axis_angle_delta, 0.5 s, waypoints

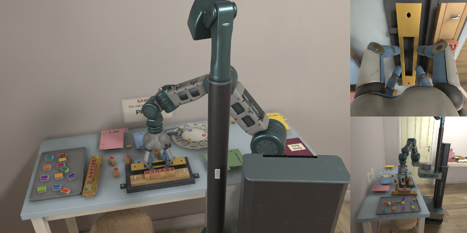R 335 389 34, 0 0 -100, -85 52 0, 61, tips 0 -40 157, 40 0 157, 0 40 156, -40 0 157. Base. Camera -758 192 920, 85 9 -52, 8 -100 -4

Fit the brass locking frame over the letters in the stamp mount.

position: 0.0 -0.1 0.1; rotation: 0.25 -0.78 -0.58 0.7; gripper: 3.6; thumb: 0.0 2.7 -1.1; index: -4.2 0.0 -2.2; middle: 0.0 -4.3 -2.2; ring: 4.2 0.0 -2.1
base: 0.0 0.0 0.0
